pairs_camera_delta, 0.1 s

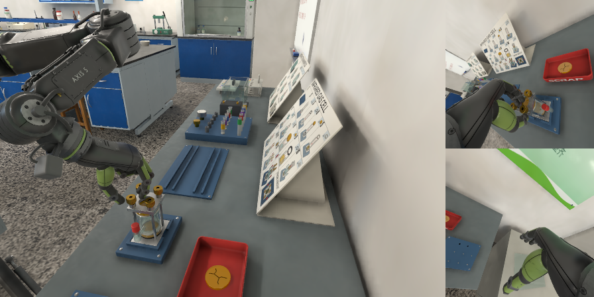R -298 16 55, -2 88 48, 90 22 -38, 96, tips 15 -12 123, 21 106 124, 4 106 125, -13 107 122, -28 104 102. L -185 92 515, 1 81 58, -87 29 -40, 25, tips 15 -27 124, 23 -67 125, 6 -66 125, -10 -40 66, -22 -39 59. Base. Camera 467, 1 -88 -48

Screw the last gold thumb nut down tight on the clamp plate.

R: position x=-1 y=-1 z=+0 rotation rx=+0.1 ry=+0.0 rz=+0.0 | L: position x=+0 y=+1 z=+0 rotation rx=+1.1 ry=-24.6 rz=-13.4 grip=+1 thumb thumb_x=+0 thumb_y=-1 thumb_z=+0 index index_x=+0 index_y=+0 index_z=+0 ring ring_x=+0 ring_y=+0 ring_z=+0 little little_x=+0 little_y=+0 little_z=+0 | base forward=+0 left=+0 turn_left=+0.0
